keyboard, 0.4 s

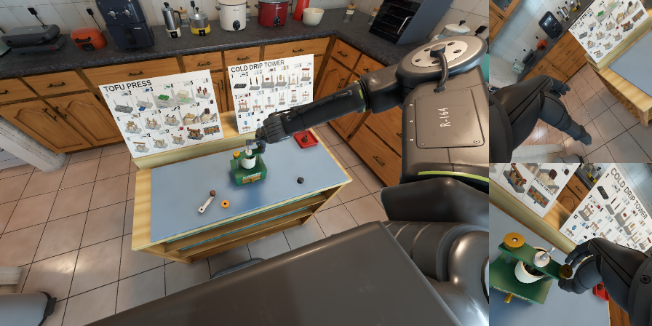R 64 493 429, 1 100 -2, -17 2 99, 29, tips 12 18 104, 20 60 105, 5 60 105, -8 34 50, -18 34 45. L -546 279 45, 0 100 0, 29 0 -96, 81, tips 13 10 103, 18 -89 104, 3 -89 105, -11 -90 102, -24 -88 86. Base. Head -17 54. Camera 1465, 0 81 58, 100 0 0

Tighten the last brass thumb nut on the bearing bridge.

R> d1 s1 q36 x1 ring 0 0 3 little -1 1 0
